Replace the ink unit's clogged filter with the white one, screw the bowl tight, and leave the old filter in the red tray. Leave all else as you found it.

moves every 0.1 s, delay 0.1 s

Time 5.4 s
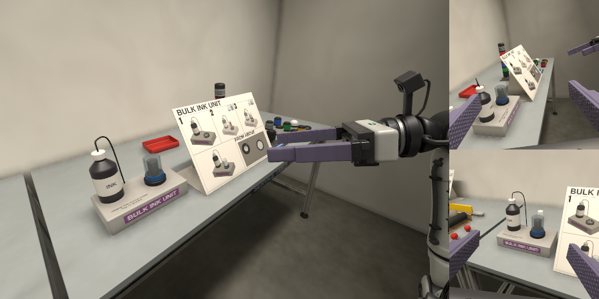C526 R521542340408523532536518592128e594597295 L418529270548510587588497452128e394595192

hold
R500498500 L500498500
R500494500e500494500 L500494500e500494500
R500488500e499488499 L500488500e501488500
R500482500e499482499 L500482500e501482500
R500478500e501478501 L500478500e499478500
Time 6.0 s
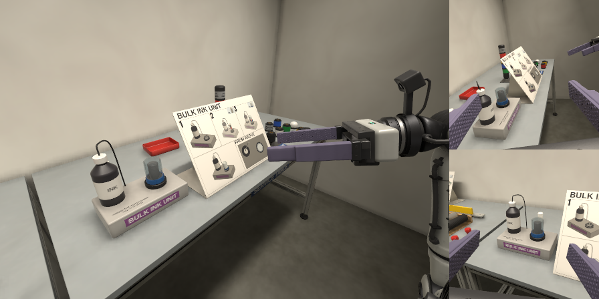C526 R521542340408523532536518592128e594597295 L418529270548510587588497452128e394595192

R500473500e503474504 L500474500e496474501
R500476500e502476503 L500476500e497476501
R500480500e500480500 L500479500e499479500
R500481500e499481500 L500481500e500481500
R500481500e499481499 L500481500e501482500
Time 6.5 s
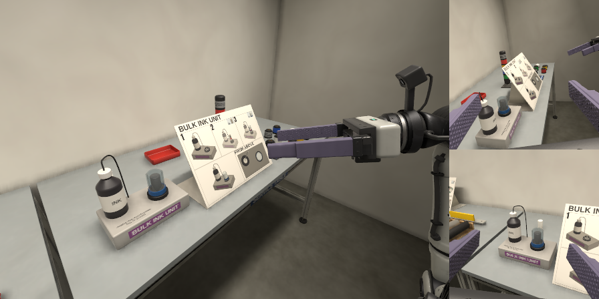C526 R521540340408523532536518592128e595595297 L418528270548510587588497452128e393593192

R500481500e500481499 L500481500e501481500
R500480500e500480500 L500480500e500480500
R500480500e500480500 L500480500e500480500
R500480500e500480500 L500480500e500480500
R500481500e499481499 L500481500e501481499
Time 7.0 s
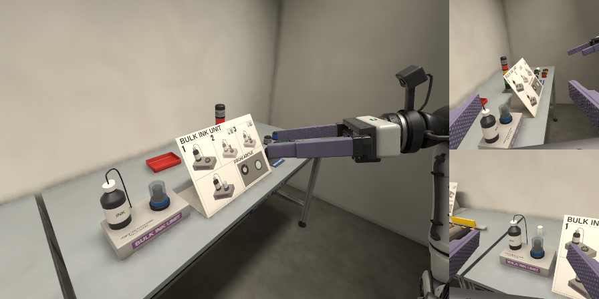C526 R521540340408523532536518592128e595595296 L418528270548510587588497452128e393593192

R500480500e500480500 L500480500e501480500
R500480500e500480500 L500480500e500480500
R500480500e500480500 L500480500e500480500
R500482500e499482498 L500482500e502482499
R500486500e497486495 L500486500e505486498
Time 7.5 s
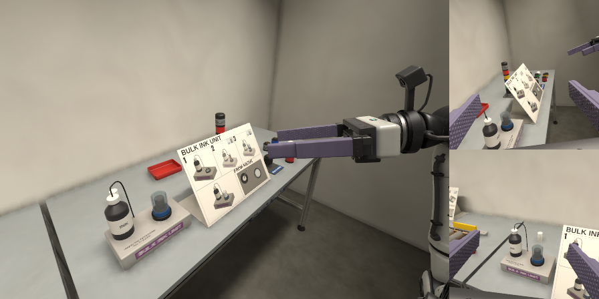C526 R521541340408523532536518592128e595596296 L418528270548510587588497452128e393594192

R500493500e497492496 L500493500e504492499
R500498500 L500498500
hold
hold
hold
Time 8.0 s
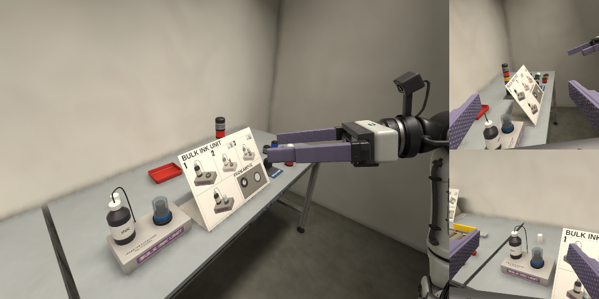C526 R521542340408523532536518592128e594597295 L418530270548510587588497452128e394595192

hold
B503500497
B513500488
B527499474
B541499461
R500501503 L499501504 B550498452
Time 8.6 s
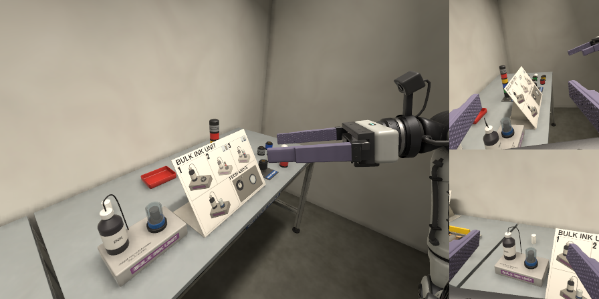C526 R521542340408523532536518592128e594597295 L418530270548510587588497452128e394595192

B556497447
B557497446
B553498449
R500500499 B544498456
B533498467
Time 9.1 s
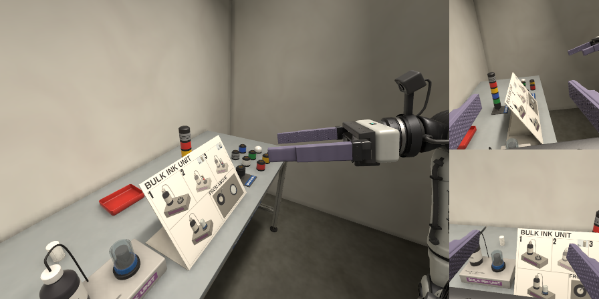C527 R522542340408524532536518592128e595597295 L418530270548510587588497452128e395595191

B519499481
R500499499 L501499498
L500499496
hold
hold
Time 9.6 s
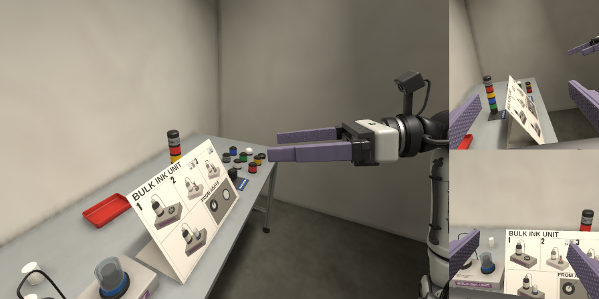C526 R521542340408523532536518592128e594597296 L418529270548510587588497452128e394595192

hold
hold
hold
hold
L503511508498505506460
L506523515497510512460
